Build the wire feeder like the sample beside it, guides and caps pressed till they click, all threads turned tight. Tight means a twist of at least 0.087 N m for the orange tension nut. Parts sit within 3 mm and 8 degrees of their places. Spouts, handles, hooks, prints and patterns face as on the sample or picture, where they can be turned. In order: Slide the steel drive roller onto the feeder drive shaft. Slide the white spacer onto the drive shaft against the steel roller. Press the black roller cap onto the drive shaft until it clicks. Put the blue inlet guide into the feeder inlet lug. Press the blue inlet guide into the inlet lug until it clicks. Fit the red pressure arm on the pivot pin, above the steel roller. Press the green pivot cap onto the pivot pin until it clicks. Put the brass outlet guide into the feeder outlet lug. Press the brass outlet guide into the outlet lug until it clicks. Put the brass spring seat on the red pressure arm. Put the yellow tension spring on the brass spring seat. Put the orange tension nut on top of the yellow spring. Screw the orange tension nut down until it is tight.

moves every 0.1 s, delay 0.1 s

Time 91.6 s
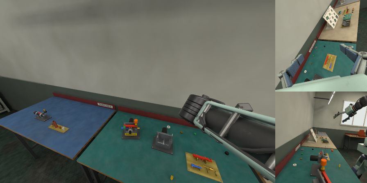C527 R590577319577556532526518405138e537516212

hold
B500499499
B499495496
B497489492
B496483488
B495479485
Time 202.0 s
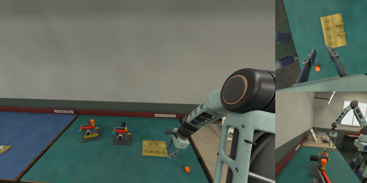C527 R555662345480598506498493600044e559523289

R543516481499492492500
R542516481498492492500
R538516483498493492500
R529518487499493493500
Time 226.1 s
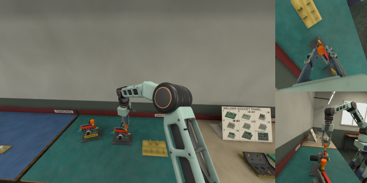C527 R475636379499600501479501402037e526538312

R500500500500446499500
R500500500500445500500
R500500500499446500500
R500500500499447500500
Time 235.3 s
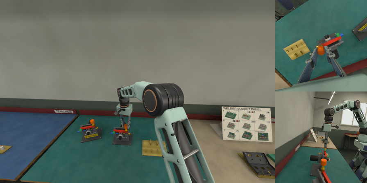C527 R475636379499600500407499535029e517536308

R500499501501554500500
R500499501501555499500
R501499501500555500500
R501499501500554500500
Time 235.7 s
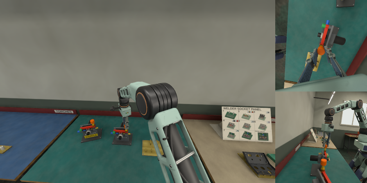C527 R475636379499600500463500593029e511536305

R501499501500554500500
R501500500500555499500
R501499500500554499500
R501499500500553500500
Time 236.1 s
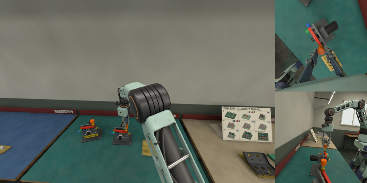C527 R475636379499600500543500590029e506536303

R501499500500547500500e493501496
R501499500500537499500
R501499500500521499500
R501499500500507500500
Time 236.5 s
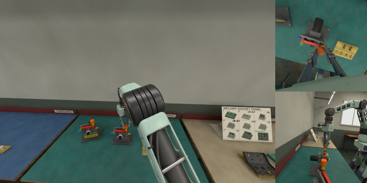C527 R475636379499600501588500547029e502536301

R501499500500501500500
hold
R500499500500497500508
R501499500500486500500
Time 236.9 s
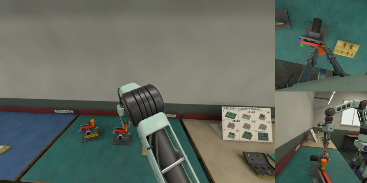C527 R476636379499600501589501545029e502536301

R500500499500472499500
R499501499500459500500
R499500500500452500500
R500500500500449500500
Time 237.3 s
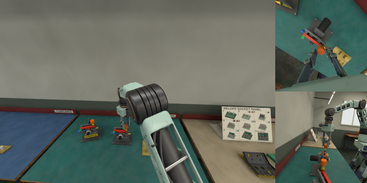C527 R476636379499600501558500582037e505536302

R500500500500449500500
R500500500500456500500
R500500500500467500490
R500500500500490500500
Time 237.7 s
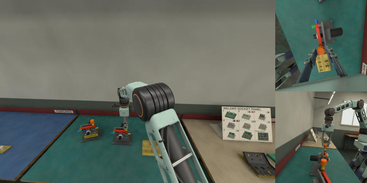C527 R475636379499600501491499600037e509535304

R500500500500512500500
R500500500500526500500
R500500500500533500500
R500500501500535500496
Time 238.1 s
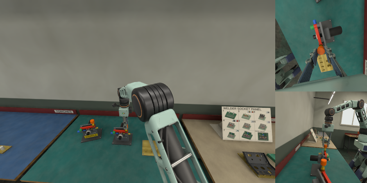C527 R476636379499600500512500599030e508535304

R500500501500535500500
R500500501500538500500
R500500501501541500500
R500500500501536500500
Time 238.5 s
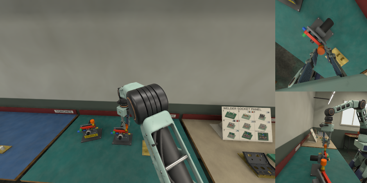C527 R475636379499600500562500579030e505536302

R500500500500529500500
R501500500500518500500
hold
hold
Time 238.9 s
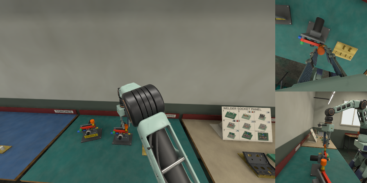C527 R476636379499600501585500553029e502536301

hold
hold
R500500500500501500517
hold
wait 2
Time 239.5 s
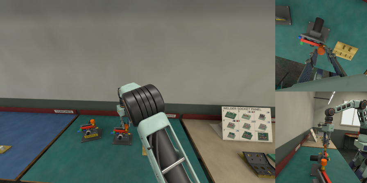C527 R476636379499600501585500553037e502536301

hold
R500500500
R500496500
R500490500
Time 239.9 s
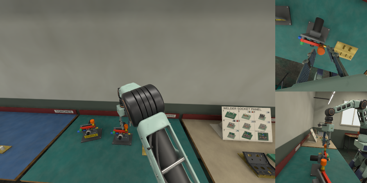C527 R476636379499600501585500553046e502536301

R505481499
R513474497500500501500
R525476494501500503500
R537485490501500504500
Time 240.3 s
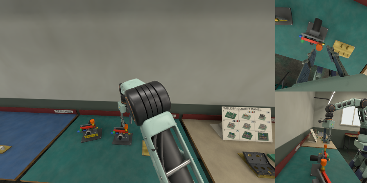C527 R479627379498600501585501553046e505533298

R540493488500500504500
R536496490500500504500
R527498493
R518498495500500501500
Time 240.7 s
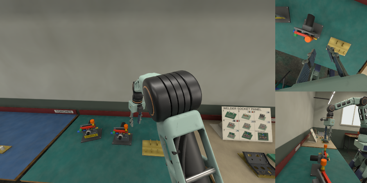C527 R496624374492600503585506552046e515524292

R510499497
R504500499500500500500
hold
hold
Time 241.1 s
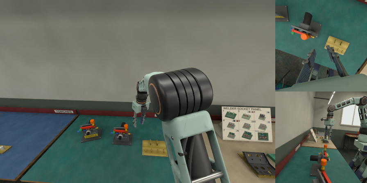C527 R500624373491600503585506553046e518523290

hold
hold
hold
hold
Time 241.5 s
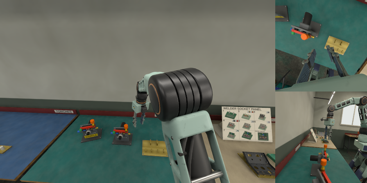C527 R499624373491600503585506553046e518523290

hold
hold
hold
hold
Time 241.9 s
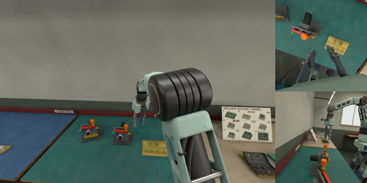C527 R499624373491600503585506553046e517523290

done
